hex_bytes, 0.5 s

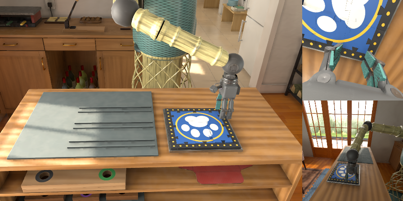R 343 679 998, 0 100 -1, -3 1 100, 65. Base. Camera 725, 1 53 85, 100 -2 0

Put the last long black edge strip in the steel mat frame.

8696EE7707FB7FBBE46AB800800800
